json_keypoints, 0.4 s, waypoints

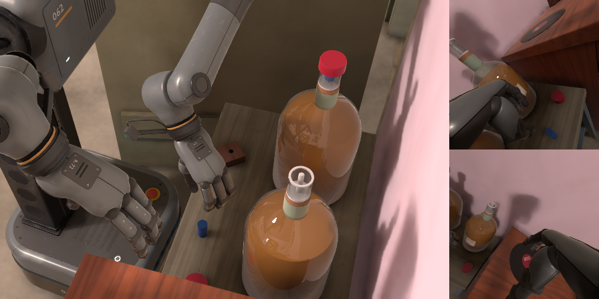R 431 -427 456, 0 0 -100, 100 0 0, 96, tips 17 -13 122, 29 106 124, 6 107 125, -18 107 121. L 452 -181 158, 5 -3 -100, -87 48 -6, 35, tips 17 -21 124, 26 -72 124, 6 -73 125, -15 -73 121. Camera 724 -774 1182, -21 56 -80, 93 36 0
{"right": {"points": [430.8, -427.3, 576.3, 372.8, -427.3, 456.3, 488.8, -427.3, 456.3], "thumb": [16.8, -12.7, 121.9], "index": [29.1, 105.9, 123.5], "middle": [5.6, 107.0, 124.6], "ring": [-18.0, 106.8, 121.1]}, "left": {"points": [445.5, -176.8, 278.1, 428.0, -167.7, 156.5, 476.2, -194.3, 160.1], "thumb": [16.9, -20.7, 123.6], "index": [25.8, -72.2, 124.4], "middle": [5.6, -72.6, 124.9], "ring": [-14.9, -73.4, 121.4]}}

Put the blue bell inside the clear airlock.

{"right": {"points": [430.8, -427.3, 576.0, 372.8, -427.3, 456.0, 488.8, -427.3, 456.0]}, "left": {"points": [438.1, -173.2, 180.6, 421.0, -163.5, 59.0, 469.4, -190.7, 62.7], "thumb": [16.5, -20.3, 123.0], "index": [25.8, -73.0, 124.3], "middle": [5.6, -73.0, 124.0], "ring": [-15.4, -73.2, 121.4]}}
